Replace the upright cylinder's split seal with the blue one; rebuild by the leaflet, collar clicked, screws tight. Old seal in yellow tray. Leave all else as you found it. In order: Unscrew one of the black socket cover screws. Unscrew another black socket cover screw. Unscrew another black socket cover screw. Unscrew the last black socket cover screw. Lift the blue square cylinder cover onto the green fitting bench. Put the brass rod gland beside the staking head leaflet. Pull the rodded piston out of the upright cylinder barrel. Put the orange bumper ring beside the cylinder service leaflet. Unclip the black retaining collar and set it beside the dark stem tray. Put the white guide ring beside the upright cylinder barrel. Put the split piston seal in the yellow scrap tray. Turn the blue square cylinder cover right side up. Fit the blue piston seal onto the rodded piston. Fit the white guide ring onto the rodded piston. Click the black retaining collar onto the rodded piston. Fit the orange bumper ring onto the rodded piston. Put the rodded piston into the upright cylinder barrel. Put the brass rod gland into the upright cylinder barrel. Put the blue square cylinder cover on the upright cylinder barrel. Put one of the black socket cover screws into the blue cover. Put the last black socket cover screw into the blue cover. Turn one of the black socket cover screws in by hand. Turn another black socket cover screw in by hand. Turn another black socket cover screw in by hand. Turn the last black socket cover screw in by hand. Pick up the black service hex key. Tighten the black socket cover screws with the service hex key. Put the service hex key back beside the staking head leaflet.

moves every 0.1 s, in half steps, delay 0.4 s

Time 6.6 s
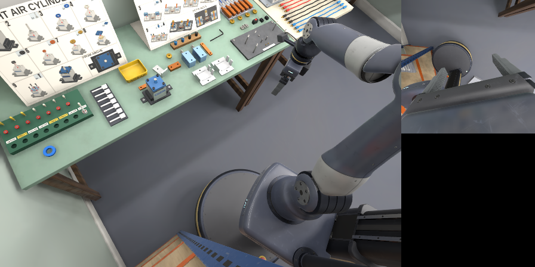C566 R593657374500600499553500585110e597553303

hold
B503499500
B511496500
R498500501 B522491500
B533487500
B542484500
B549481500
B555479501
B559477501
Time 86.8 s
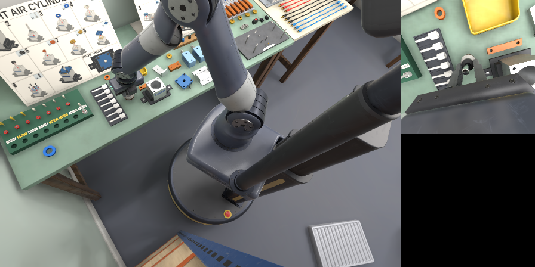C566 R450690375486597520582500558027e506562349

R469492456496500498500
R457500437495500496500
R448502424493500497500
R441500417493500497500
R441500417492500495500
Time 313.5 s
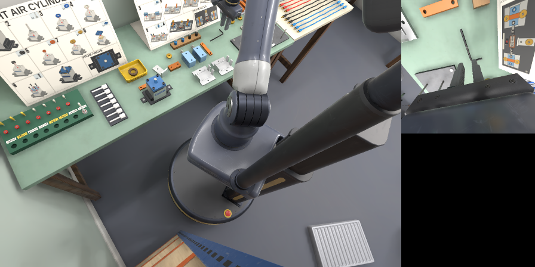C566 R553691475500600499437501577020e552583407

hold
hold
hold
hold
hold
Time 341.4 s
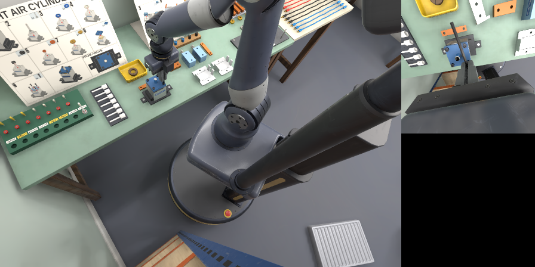C566 R485674381500600500578500562004e531551349

R503504501500540500500
R503504501500540500500
R504502500500540500500
R504502500500540500500
R504502500499540498500
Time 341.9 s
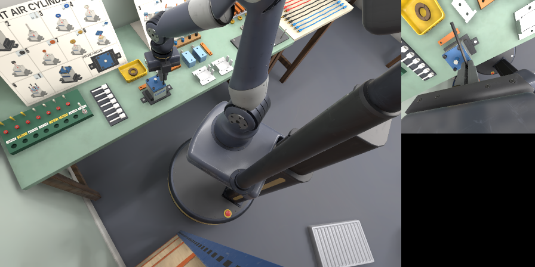C566 R485674381500600500595500531004e531552349

R503504498499540498500
R503504498500542500500
R503504498498542501500
R503502498498540501500
R503504498500530500500
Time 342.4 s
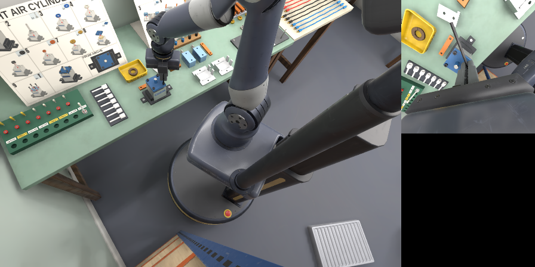C566 R485674381500600500600500495004e531551349

R502504499500520500500
R502504499498516501500
R502504499498516501500
R502502499500516500500
R502502499500516500500
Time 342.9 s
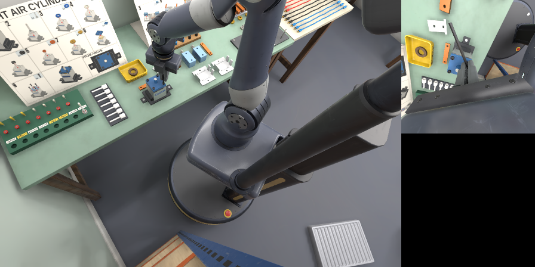C566 R486674381500600501593500464004e531551349

R502504499500516500500
R502504499498518501500
R502504499498516501500
R500500500500494500500
hold
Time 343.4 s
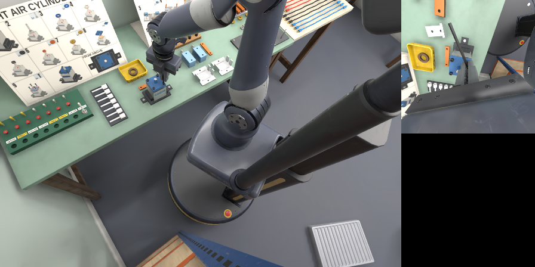C566 R486674381500600501588500453004e532551349

hold
hold
hold
hold
R500502500500496500500
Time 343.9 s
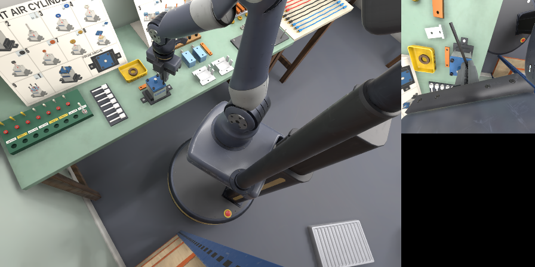C566 R486674381500600501588500452004e532551349

hold
R500504500498498501500
R500504500498504501500
R502502499500514500500
R502502499500524500500
R502502499500532500500
R502504499500536500500
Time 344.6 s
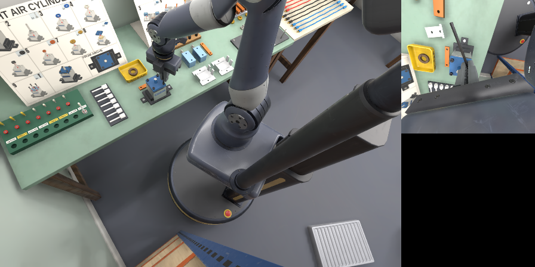C566 R486674381500600500589500454004e531551349

R502504499500536500500
R502504499500536500500
R502504499499538503500
R502502499499538503500
R502502499501538502500
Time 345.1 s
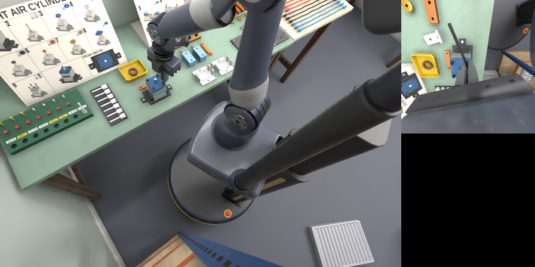C566 R486674381500600500576500435005e531551349

R502504499500538500500
R502504499500538500500
R503504498501538502500
R503504498501538502500
R505504497500538500500
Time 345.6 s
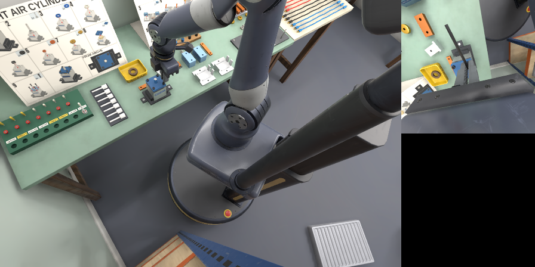C566 R486674381500600500553500415006e531551349

R505502497500538500500
R504504495500538500500
R506504494500536500500
R508504495500538500500
R508504495500538500500
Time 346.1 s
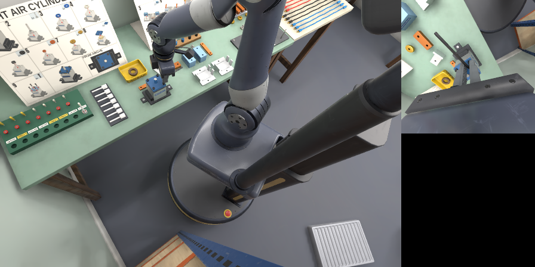C566 R486674381500600500525500403011e532551349

R508504495499530498500
R511504495499516498500
hold
hold
hold
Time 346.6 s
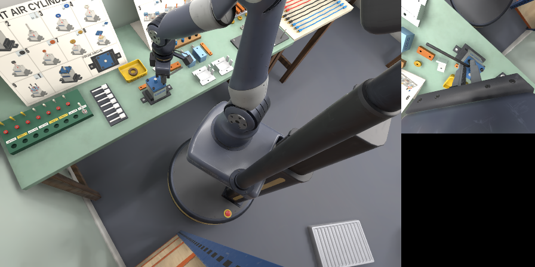C566 R485674381499600501495500400012e531551349

R513502499501490497500
R511502502501476497500
R501498502502470499500
R500500500500478500500
R500500500500490500500
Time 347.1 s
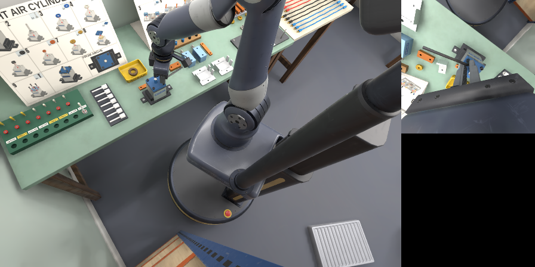C566 R486675380499600500492500400000e532551349

hold
hold
hold
R505500504500486500520
R508500509500468500500
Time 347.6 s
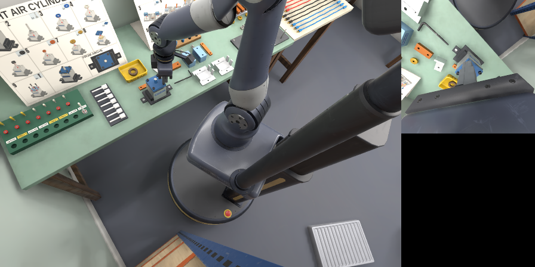C566 R486675380500600500510500401000e531551349

R514500515500444500500
R519498519500422500500
R521498522500412500500
R522500524500408500500
R522500524500408500500
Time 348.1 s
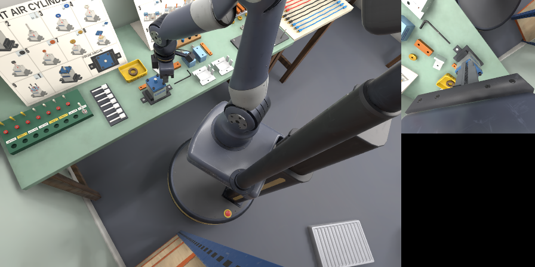C566 R487675381500600500527500404013e532551350

R524500522502408499500
R523500521502410499500
R521500522500408500500
R522498524500408500500
R522498524502410499500
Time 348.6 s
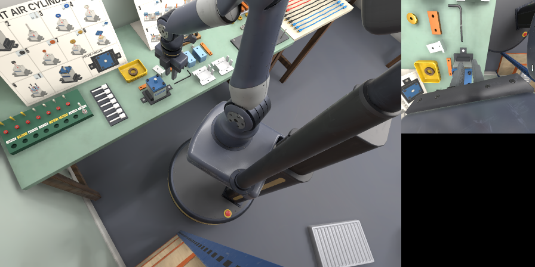C566 R493675387500600499589500454020e534551351

R521500522502408499500
R521500522502408499500
R522500524500408500500
R522500524500408500500
R521500522502408499500
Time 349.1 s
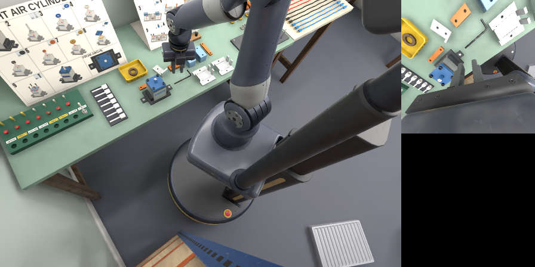C566 R499675393500600500593500537020e536551353

R521502522502408499500
R523518521501410497500
R524538522502410499500
R521566522500410500500
R520582520500416500500
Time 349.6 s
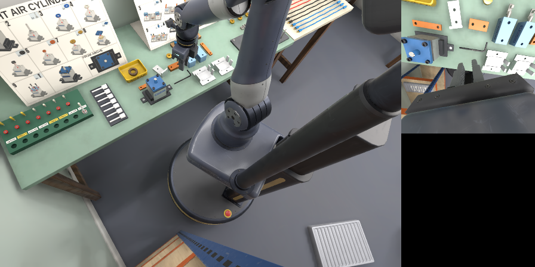C566 R505675399500600500532500595020e537552356

R515570516502436499500
R509542511502462499500
R505520504502480499500
R504510502500490500500
hold
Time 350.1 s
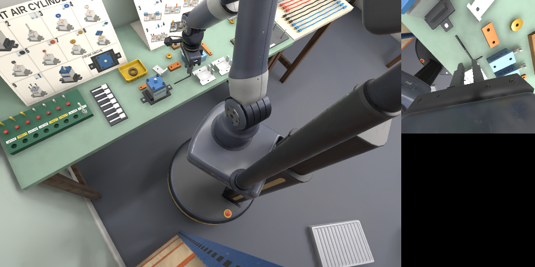C566 R510690405500600499454501589020e531558371

R500500500
hold
hold
hold
hold
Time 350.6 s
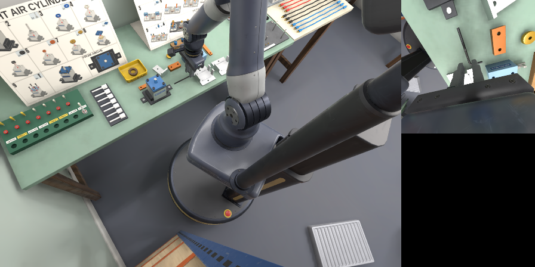C566 R511695406500600500442500582020e529560374

hold
R500498500
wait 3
R497512499501500502500
R494524499501502502500
R497528499
R498524501
R500516500
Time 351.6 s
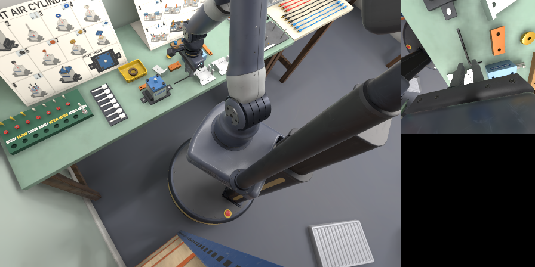C566 R511695406500600500442500582020e529560375

R500508500
hold
hold
R502500499500500500480
hold
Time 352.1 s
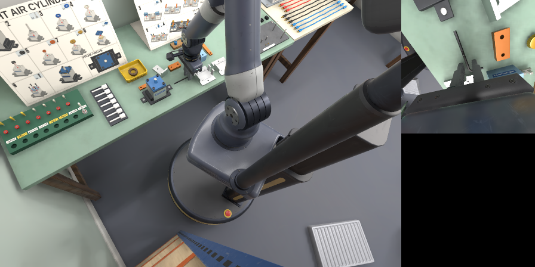C566 R510701406500600500443500582020e526563379

hold
hold
hold
hold
hold
hold
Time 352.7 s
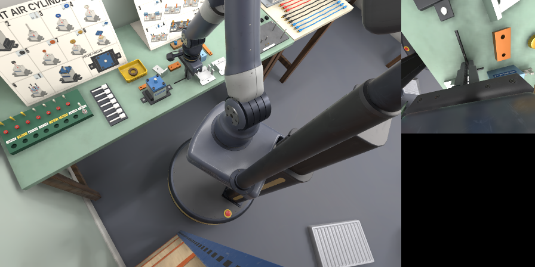C566 R510701406500600500443500582005e526563379

R500482500500500500507
R500460500
R504432502
R509416511
R522424534
R535448558500498500500
R547472579500496500500
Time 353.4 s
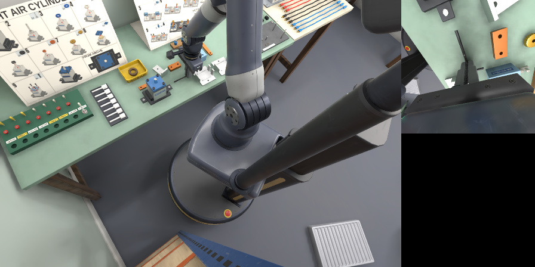C566 R510695406500600500443500582005e530559372

R552492588
R555500593
R556500590502496499500
R557500592
R555500593
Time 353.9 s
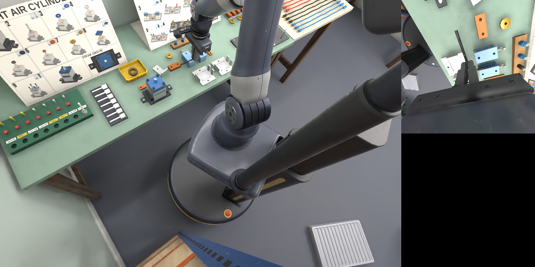C566 R519681420499600500442500581005e539557372

R554498591500498500500
R553498589502496499500
R555500588502496499500
R556502590
R551516586500498500500
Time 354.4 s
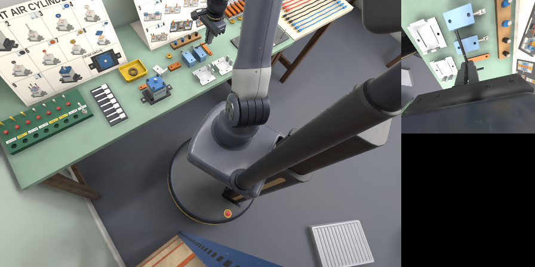C566 R533681445499600500440500580005e544564386

R545536576
R531564551502498499500
R519582529
R507572510
R500548500
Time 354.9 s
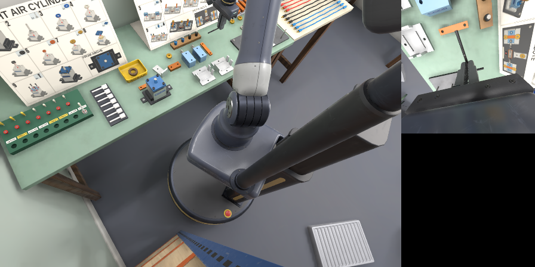C566 R548683469499600499438500578005e550577402

R499526498
R499514498500500500513
hold
hold
hold
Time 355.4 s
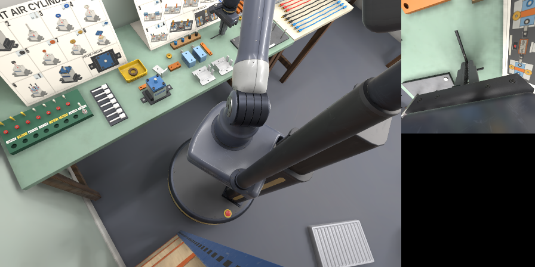C566 R551700475500600500437500578005e552587410

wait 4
R498500497
hold
hold
hold
R501484497
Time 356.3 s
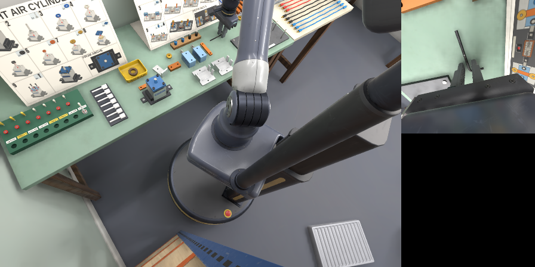C566 R551701475500600500437500578018e551587410

R501466497
R500438496
R499416491
R500408474
R501412457
R501412454
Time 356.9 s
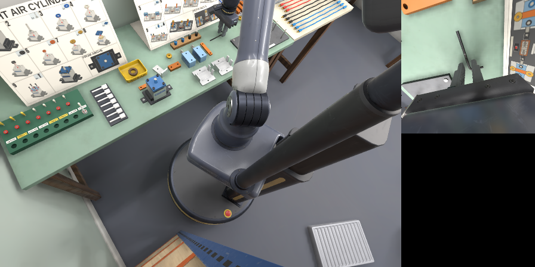C566 R551697475500600500437500578018e551584407

R501416461
R500436478
R500456493
R499478498
hold
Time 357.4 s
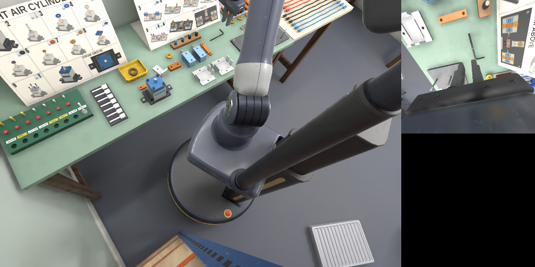C566 R551673466500600501437499578018e552568392

hold
hold
hold
hold
hold
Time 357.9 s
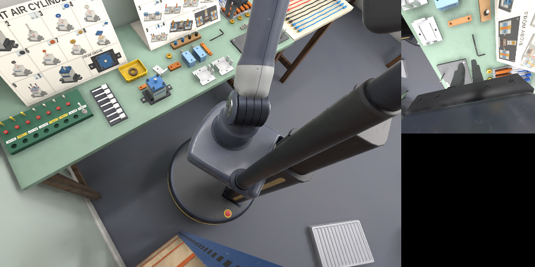C566 R551665465500600500437500578018e552566390

hold
hold
hold
hold
hold
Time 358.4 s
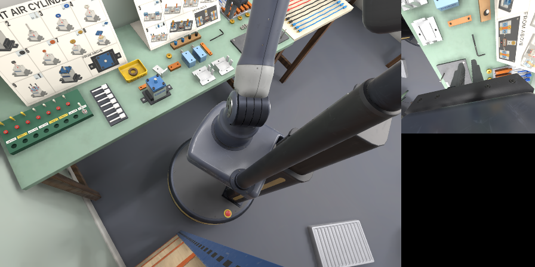C566 R551665465500600500437500578018e552566390

hold
hold
hold
hold
hold
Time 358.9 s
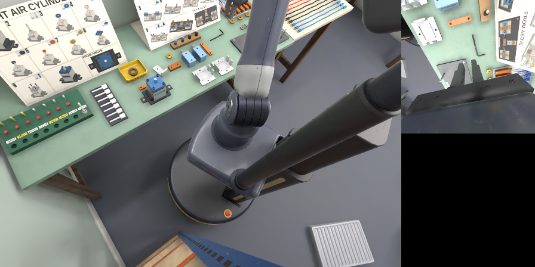C566 R551665465500600500437500578018e552566390

done
